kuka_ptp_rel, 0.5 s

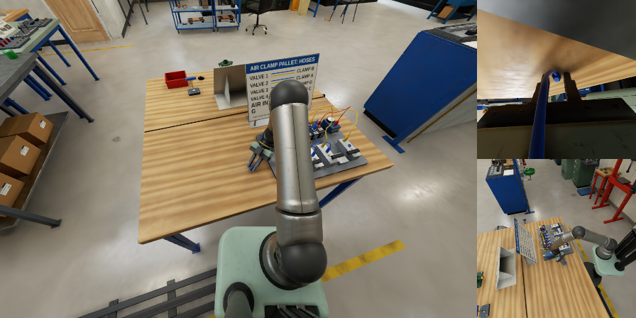R joints -5 53 -11 99 36 74 12, 446 81 15, -54 48 -69, -67 -75 0, 24. Torso joints 594. Base. Head 0 55. Camera 5 150 715, 58 0 -82, 0 -100 0

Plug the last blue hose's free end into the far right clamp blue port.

PTP_REL {A1 0.05, A2 0.17, A3 0.05, A4 -0.20, A5 0.02, A6 0.09, A7 -0.01}
GRIP(0.3)
